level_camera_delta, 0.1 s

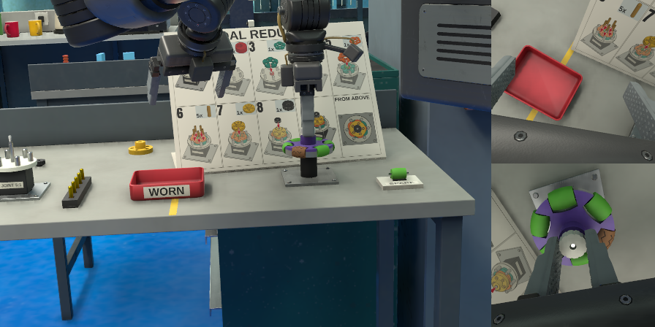R 99 289 1322, 0 100 0, -2 0 -100, 25. L -109 209 1270, -24 76 61, 93 0 36, 110. Base. Camera 1236, -1 26 97, 100 4 0

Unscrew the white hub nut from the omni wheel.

R500499500500438500492 L500500500 B500500500
